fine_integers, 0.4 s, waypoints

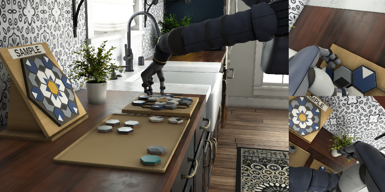R 440 35 1329, 0 0 -100, 100 0 0, 96, tips 15 -12 123, 21 106 124, 4 106 125, -13 107 122, -28 104 102. L 552 -190 959, -15 8 -99, -87 45 17, 55, tips 15 -12 125, 24 -82 126, 6 -82 125, -10 -40 60, -22 -40 54. Camera 148 1341 1283, 28 -94 -21, -96 -28 0
43957,3460,132882,-22204,-22206,-1,9600,1494,-1202,12307,2111,10563,12424,395,10632,12533,-1254,10667,12163,-2815,10435,10223,55162,-18997,95944,15793,-26015,-2251,5481,1473,-1193,12463,2392,-8174,12578,602,-8174,12544,-1011,-4046,6021,-2197,-4045,5409

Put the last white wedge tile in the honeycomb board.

43952,3462,132884,-22201,-22213,1,9600,1492,-1200,12307,2112,10562,12425,393,10631,12533,-1256,10666,12164,-2816,10434,10224,54150,-15238,98246,15886,-26071,-1978,5542,1484,-1244,12465,2389,-8226,12577,598,-8218,12541,-1010,-4034,6341,-2134,-3922,5897
